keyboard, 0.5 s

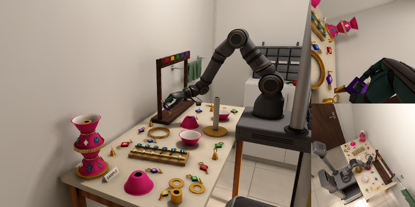R 50 412 1212, -66 74 10, -68 -55 -48, 19, tips 13 16 104, 13 60 105, 5 37 56. Base. Camera 537, -1 31 95, 100 3 0

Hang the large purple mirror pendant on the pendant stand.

> d62 r46 w113 i4 q4 j10 x15 thumb 0 3 0 index 0 -3 -1 middle 0 1 -2
